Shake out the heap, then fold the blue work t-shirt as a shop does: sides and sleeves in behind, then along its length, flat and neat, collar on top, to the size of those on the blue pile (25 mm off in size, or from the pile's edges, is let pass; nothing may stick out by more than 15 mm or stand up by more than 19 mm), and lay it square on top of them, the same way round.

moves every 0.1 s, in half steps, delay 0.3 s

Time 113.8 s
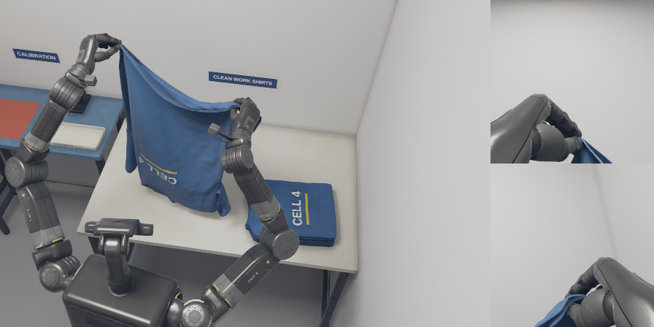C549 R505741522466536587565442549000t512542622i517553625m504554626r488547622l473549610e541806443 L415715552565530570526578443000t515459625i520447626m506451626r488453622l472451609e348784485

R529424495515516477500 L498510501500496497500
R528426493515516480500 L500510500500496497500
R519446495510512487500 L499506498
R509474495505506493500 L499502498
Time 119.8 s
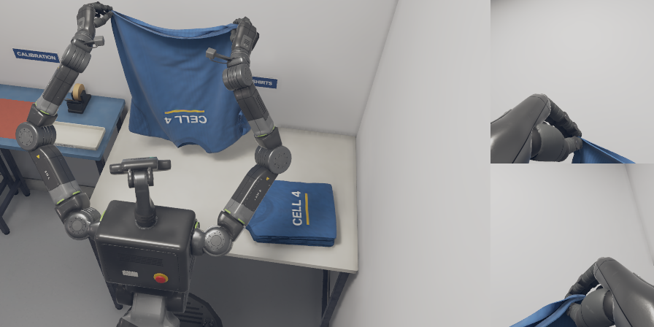C549 R502719590472528592551423539000t512542622i517553625m504554626r488547622l473549610e537793513 L399719603550528582539577450000t515459625i520447626m506452625r488453622l472451609e342786523

hold
hold
hold
hold
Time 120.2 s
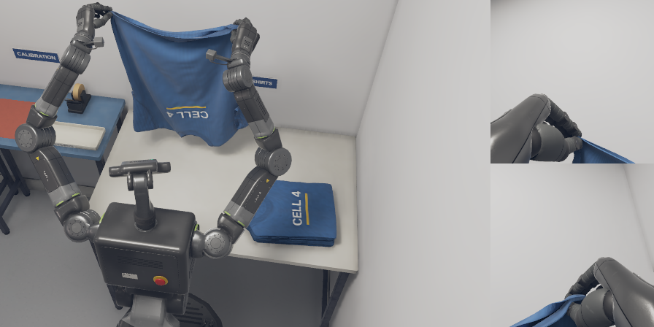C549 R503719588472528592551423538000t512542622i517553625m504554626r488547622l473549610e537793513 L399719602550528582539577450000t515459625i520447626m506452625r488453622l472451609e343786524

hold
R501496494
hold
R500500500
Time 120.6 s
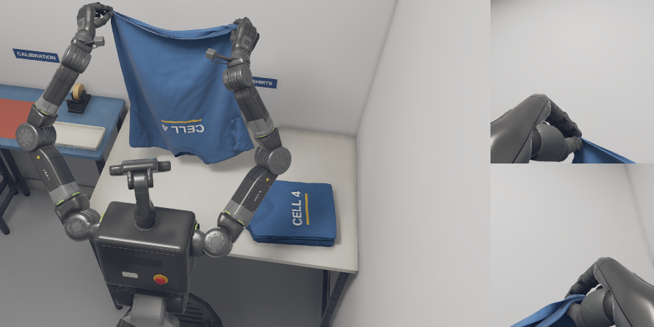C549 R503719589472528592551423539000t512542622i517553625m504554626r488547622l473549610e537793513 L399719603550528582539577450000t515459625i520447626m506452625r488453622l472451609e343787524

L502500499
R500500497e504500499 Le496496498
Re507496497 Le490494498
Re512494496 Le487490497
